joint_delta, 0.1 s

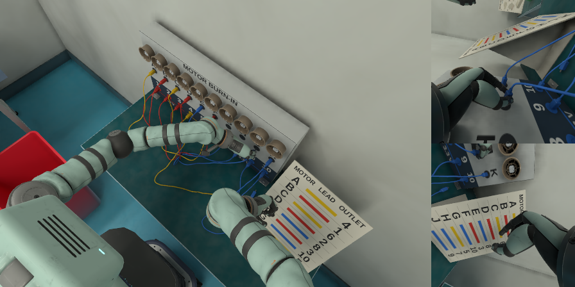R joints 137 59 -118 127 -138 102 -132, 464 -218 302, -2 -57 -82, 100 -3 0, 12, tips 13 22 104, 13 57 105, 6 36 62. L joints 67 25 -43 72 87 -47 -45, 645 -40 184, 56 -25 -79, 0 95 -30, 2, tips 13 -29 104, 14 -49 105, 6 -37 53. Torso joints 228. Base. Camera 226 -191 1075, 36 27 -89, 66 -75 4

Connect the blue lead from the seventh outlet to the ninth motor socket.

R500500500500500500500501t500500500i500501500m500500500 L503497501492504499495498t501490497i501509497m500500500 B500500500
